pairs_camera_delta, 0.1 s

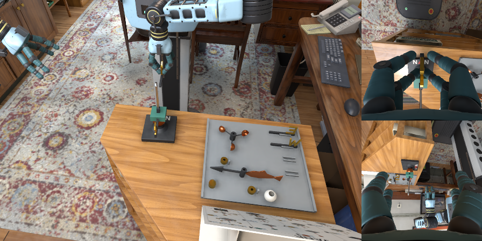R -452 -204 860, 64 47 61, -8 -75 66, 112, tips 19 -66 131, 19 66 131, -19 66 131, -19 -66 131. L -73 -204 984, 1 66 75, 100 4 -4, 18, tips 18 17 131, 19 -17 131, -19 -8 131, -19 9 131. Base. Camera 1584, 1 -66 -75

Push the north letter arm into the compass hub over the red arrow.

R: position x=+0 y=+0 z=+0 index index_x=+0 index_y=+0 index_z=+0 middle middle_x=+0 middle_y=+0 middle_z=+0 ring ring_x=+0 ring_y=+0 ring_z=+0 | L: position x=-1 y=+44 z=+39 rotation rx=+0.0 ry=-0.2 rz=+0.3 grip=+1 index index_x=+0 index_y=+0 index_z=+0 middle middle_x=+0 middle_y=+14 middle_z=-7 ring ring_x=+0 ring_y=-14 ring_z=-7
